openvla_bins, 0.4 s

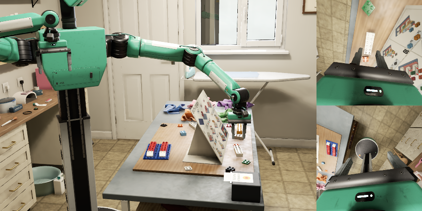R -435 -151 1538, 3 96 27, -92 13 -36, 110. L 405 154 1837, 3 96 27, -100 1 9, 42. Base. Camera 1604, -3 -96 -27

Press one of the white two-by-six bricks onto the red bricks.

128 128 128 128 128 128 255 128 141 132 128 125 128 97 128 128 128
